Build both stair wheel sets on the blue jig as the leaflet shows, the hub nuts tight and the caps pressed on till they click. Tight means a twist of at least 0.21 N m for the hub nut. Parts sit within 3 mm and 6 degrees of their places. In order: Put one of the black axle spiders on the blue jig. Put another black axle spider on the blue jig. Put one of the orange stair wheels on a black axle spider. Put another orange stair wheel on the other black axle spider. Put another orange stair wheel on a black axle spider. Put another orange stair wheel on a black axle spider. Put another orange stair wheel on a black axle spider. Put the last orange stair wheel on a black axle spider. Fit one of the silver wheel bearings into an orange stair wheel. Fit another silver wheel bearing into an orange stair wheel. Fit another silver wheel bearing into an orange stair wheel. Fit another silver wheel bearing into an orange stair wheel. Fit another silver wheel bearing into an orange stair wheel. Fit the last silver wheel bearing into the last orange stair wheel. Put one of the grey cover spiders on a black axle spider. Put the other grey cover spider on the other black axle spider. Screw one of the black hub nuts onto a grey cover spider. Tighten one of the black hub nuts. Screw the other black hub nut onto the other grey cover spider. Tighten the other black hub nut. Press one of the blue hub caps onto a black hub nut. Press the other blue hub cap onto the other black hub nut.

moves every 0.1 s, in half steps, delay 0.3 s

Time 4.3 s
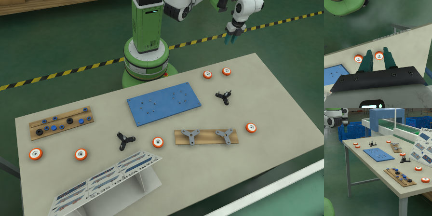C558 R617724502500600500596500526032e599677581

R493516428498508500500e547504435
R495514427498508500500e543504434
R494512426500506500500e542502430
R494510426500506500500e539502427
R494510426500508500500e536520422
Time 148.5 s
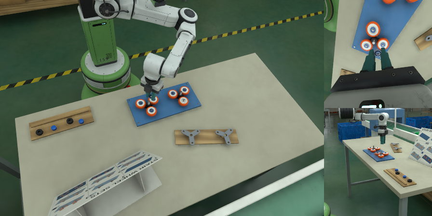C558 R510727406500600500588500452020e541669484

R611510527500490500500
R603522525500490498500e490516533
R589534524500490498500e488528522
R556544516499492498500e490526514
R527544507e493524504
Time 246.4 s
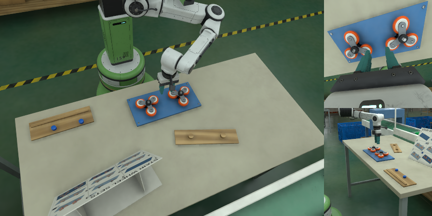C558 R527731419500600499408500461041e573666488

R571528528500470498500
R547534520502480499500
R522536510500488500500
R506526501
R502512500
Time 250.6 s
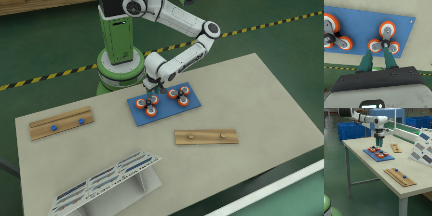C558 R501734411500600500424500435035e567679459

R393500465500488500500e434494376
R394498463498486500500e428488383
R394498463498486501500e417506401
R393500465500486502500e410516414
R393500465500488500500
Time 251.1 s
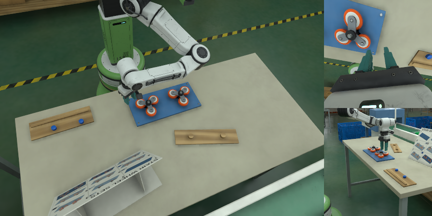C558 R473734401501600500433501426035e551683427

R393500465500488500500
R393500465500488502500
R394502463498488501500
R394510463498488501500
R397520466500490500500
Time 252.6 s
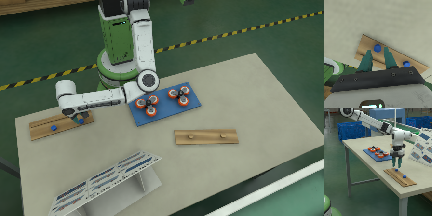C558 R417749382500600500451500413035e498691398

R500514500
R502528500
R502536500
R500532500500500500465
R500520502
R500508502
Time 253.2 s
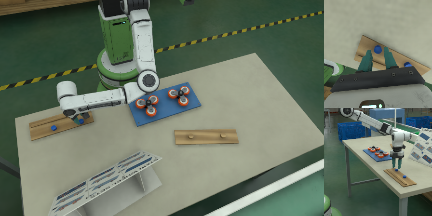C558 R418753382500600500451500413035e498693399

R500502500
hold
hold
hold
hold
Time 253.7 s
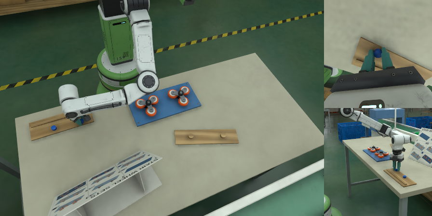C558 R418757382500600500451500413023e498695400

R500478500
R502454500
R506426501
R513408505e517456482
R531400510
R548404516
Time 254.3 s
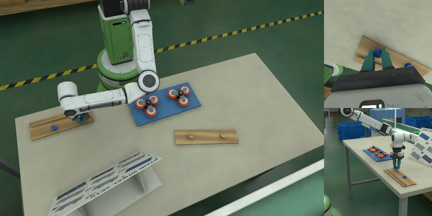C558 R418748382500600500451500413023e499691399

R567418523e567442496
R582434528e583438504
R597456532e597440518
R604476536e605458534
R606490537e607482551
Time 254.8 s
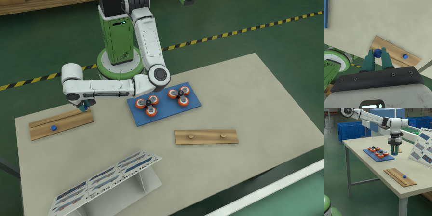C558 R432725387500600499451499413023e513677397

R606496537e603498565
R608500537e601498574
R608500537e601498585
R607500535e593494591
R607500535e592494603
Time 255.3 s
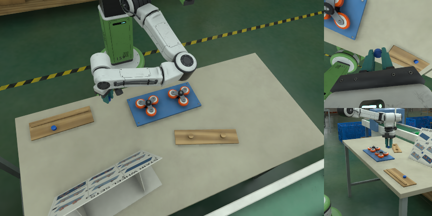C558 R460722397500600500451500413023e541672411

R606500537e584490611
R606500537e577488620
R606500537e568482626
R606500537
R606498537
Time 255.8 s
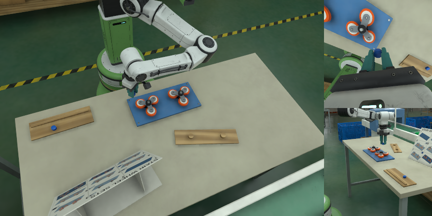C558 R491722407500600500451500413023e563670440

R607500535
R607500535
R609500535
R606504537
R604510536
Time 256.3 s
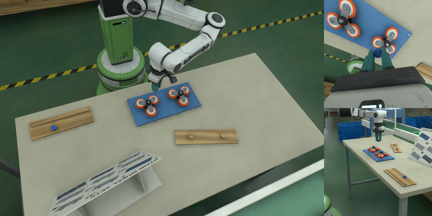C558 R519722417500600500451500413023e573666476

R597522532e488494592
R585534529e486500575
R555544518e489510545
R527544509
R506532501
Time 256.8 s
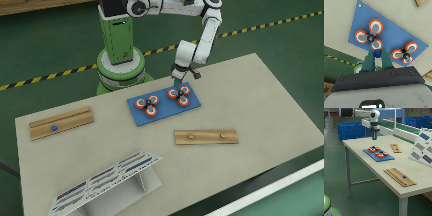C558 R542727425500600500451500413023e571664502

R500516500
R498506500
R500502500
hold
hold
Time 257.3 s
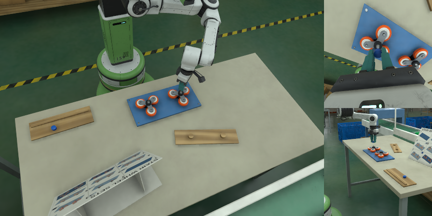C558 R545734427500600500451500413023e570667505

hold
R500512500
R500526500
R500534500
R500532500
R500524500
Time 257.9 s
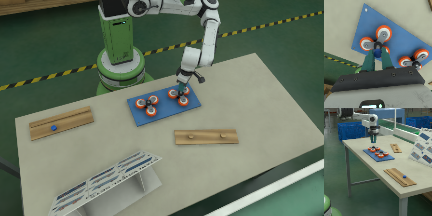C558 R545737427500600500451500413023e569668505

R500516500
R500514500
R500514500
R498510500
hold
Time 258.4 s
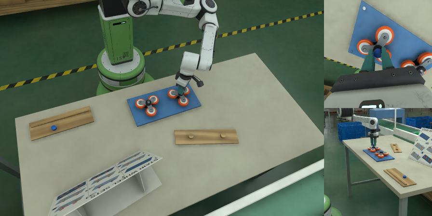C558 R545743427500600500451500413023e568672505

hold
R500506500
R500512500
R500514500
R500514500
hold
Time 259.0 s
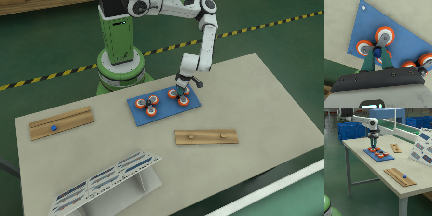C558 R545744427500600500451500413023e568673505

hold
R500508500
R500502500
R500498500
R500494500
hold
R500494500
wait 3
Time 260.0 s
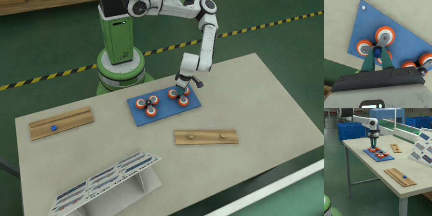C558 R545744427500600500451500413023e568672505

R500502500
R500504500500500500514
R500504500500500500508
hold
hold
hold
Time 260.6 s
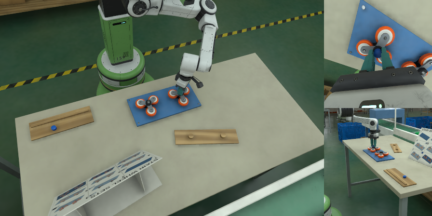C558 R545744427500600500451500413023e568673505

hold
R498496500500500500505
R494476499
R486454497
R460450488500498500500
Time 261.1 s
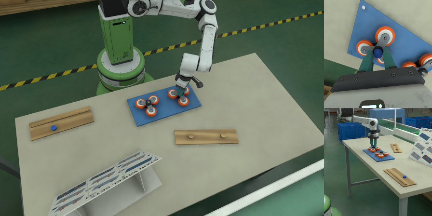C558 R545744427500600500451500413031e568673505

R432456477500496500500
R409470469500494500500
R399482467500494500500
R395494466500494500500
R395498466500494502500
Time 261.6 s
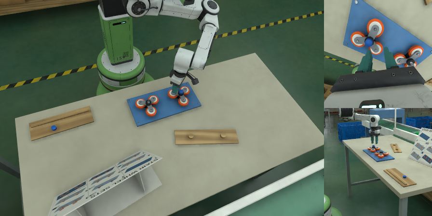C558 R532734422500600500453500412036e571671495

R395498466500494502500
R396500464500494500500
R396500464500494500500
R395500466500494500500
R395500466500494500500e445516373
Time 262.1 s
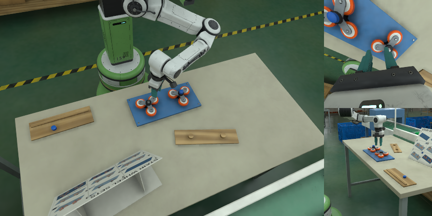C558 R505733412500600500458500409036e569679465

R396500464500494500500e443488371
R395498466500492500500e434486376
R395498466500492502500e425504395
R395500466500494502500
R395500466500494502500
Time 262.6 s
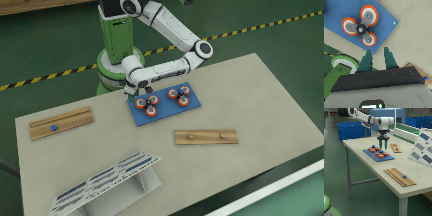C558 R478733403501600500464501407036e554681431

R395500466500494500500
R398500464498492500500
R395500466498492500500
R395500466500494502500e402496445
R395498466500494502500
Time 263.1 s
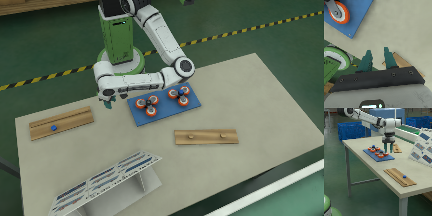C558 R450733393500600501470501405036e530684409

R398498464498492501500
R398500464498494500500
R396500464498494501500
R396500464500494502500e399484477
R398504464500494502500e399484483
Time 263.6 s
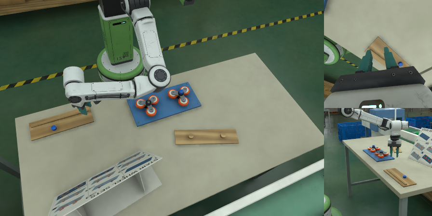C558 R423733384501600500476501403036e504683396

R398512464498494501500e397488491
R401524465498494501500e400490498
R417542469
R436558474498496501500
R463562485e456530518
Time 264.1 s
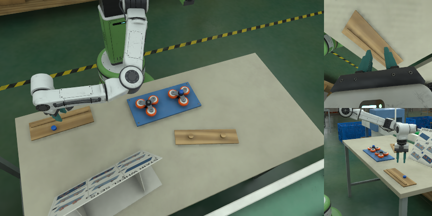C558 R396736374500600501482501402036e476680392

R485550492
R501532496
R503512497500500500500
hold
R500500500
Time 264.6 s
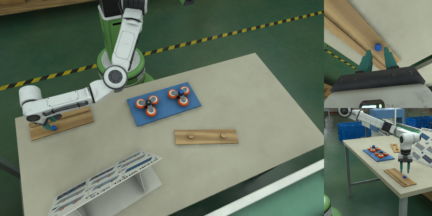C558 R386749371500600500484500401036e465685395

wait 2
R500514500
R500528500
R500536502
R500532502500500502464
R500522502
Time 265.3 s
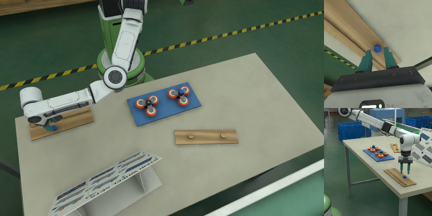C558 R387751371500600500483500401036e465686396

hold
hold
hold
hold
hold
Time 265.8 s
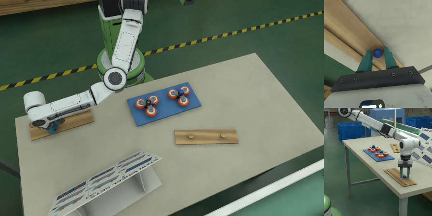C558 R386757371499600500484500401035e465689397

R500500500
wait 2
R500478500
R502454500
R506426501
R515410506
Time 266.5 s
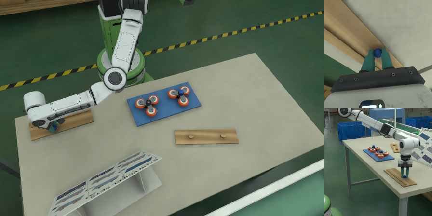C558 R386756371500600500483500401023e465688397

R529400509e534458478
R546406515500500498500e547460479
R565418520e566470483
R583434525
R594454527e594484494
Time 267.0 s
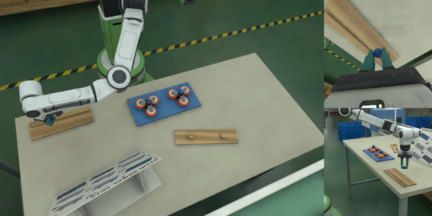C558 R391735372499600500484499401023e473679392

R601472531e601482500
R607488535e607484508
R607496535e608480514
R607500533e610484523
R609502535e609494533
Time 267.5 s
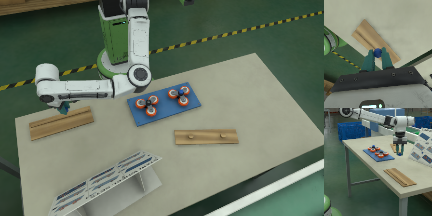C558 R414722380500600499484499401023e498675392

R609502535
R607500535
R607500533
R607502533
R607502535e601498576
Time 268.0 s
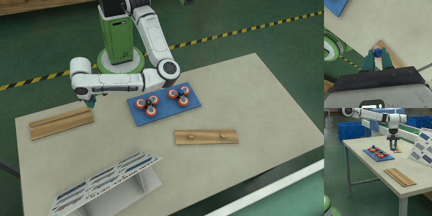C558 R442722389500600499483499401023e526674402

R607500535e595492583
R607500535e590492592
R605500532e585492599
R605504532
R605510532
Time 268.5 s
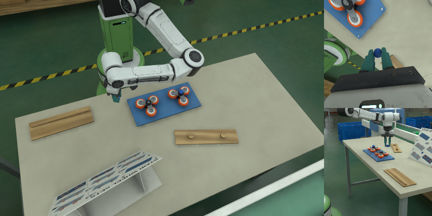C558 R473722399500600500483500401023e551674423

R598524530
R584536527
R553542517
R523542506
R506532501
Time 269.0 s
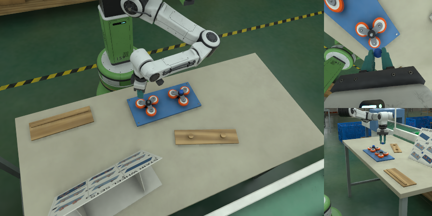C558 R497726407500600500484500401023e567674453

R502516500
R500506500
hold
hold
hold
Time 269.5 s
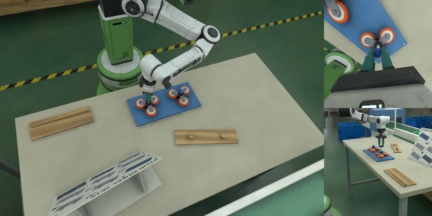C558 R502734408500600500483500401023e568677458

R500500500
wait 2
R500512500
R498526500
R498532501
R500530500
R500524500
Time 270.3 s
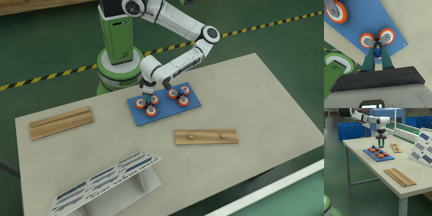C558 R501738408500600500484500401023e567679458

R500518500
R500514502
R500514500
R500510500
hold
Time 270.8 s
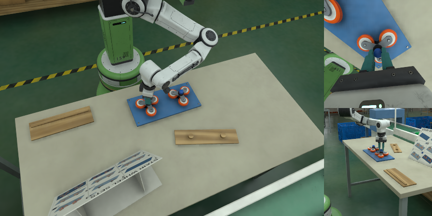C558 R501743409500600500483500401023e566682459

hold
R500506500
R500510500
R500514500
R500514500
hold
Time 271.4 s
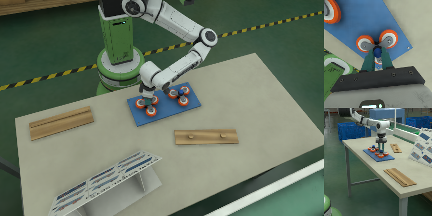C558 R501744408500600500484500401023e566682460

R500512500
R500506500
R500500500
R500496500
R500492500
hold
R500494500
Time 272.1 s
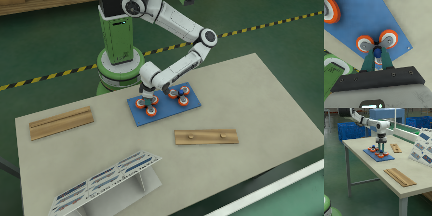C558 R501745408500600500484500401023e566683460

hold
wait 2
R500502500
R500504500500500500515
R500504500500500500508
hold
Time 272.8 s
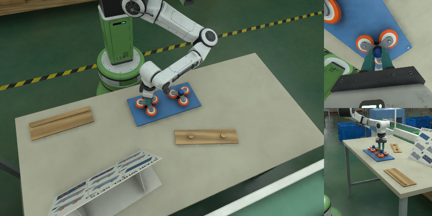C558 R501744408500600500484500401023e566682460

hold
hold
hold
hold
hold
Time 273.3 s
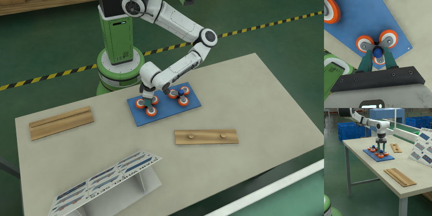C558 R502745408500600500484500401038e566682460

hold
hold
R500494502
R500474502
R500450500500500500539
R500426500e510458484
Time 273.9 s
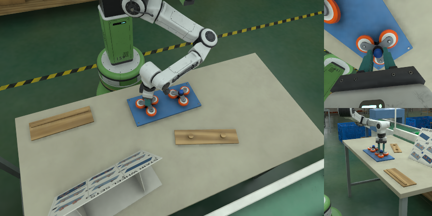C558 R501745408500600500484500401031e566682460

R499410504e511448482
R496404517e511448488
R489408534e510452494
R484428558e513458507
R481452569e514446512
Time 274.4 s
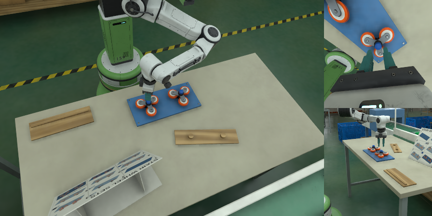C558 R501725410500600500484500401039e569672457

R485476562e509456513
R488492547e507478512
R494498525
hold
hold
